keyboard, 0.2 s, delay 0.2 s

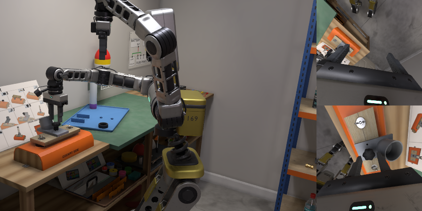R -436 525 1497, 1 100 -1, -86 1 52, 44. L -192 182 1270, 0 100 0, 10 0 -100, 110. Base. Camera 696, 2 28 96, 100 -7 0

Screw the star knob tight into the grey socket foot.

R> q24
